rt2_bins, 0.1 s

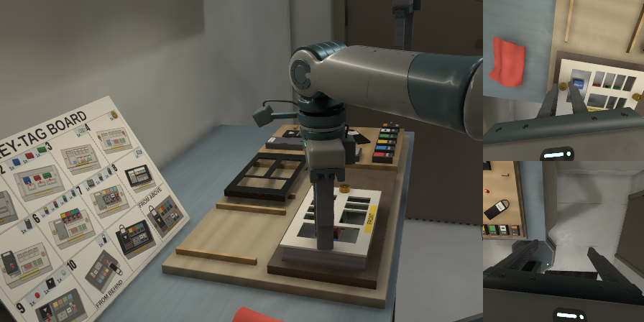R 476 -330 216, 0 0 -100, 0 -100 0, 128. L 428 550 83, 0 0 -100, 42 -91 0, 27. Base. Camera 210 1177 469, 46 -81 -36, -88 -46 -7

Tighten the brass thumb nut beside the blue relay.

0 128 128 128 128 128 128 0 128 128 128 128 128 171 200 128 128 128
